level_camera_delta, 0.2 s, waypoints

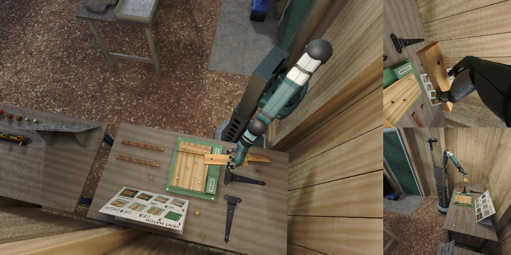R 165 1001 241, -60 80 3, -4 0 -100, 28, tips 14 16 124, 14 75 125, 6 45 63. Base. Camera 2198, -1 92 38, 100 1 0

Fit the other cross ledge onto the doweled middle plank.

R499499500500499500485t501527493i504473493m500500500 B500500485
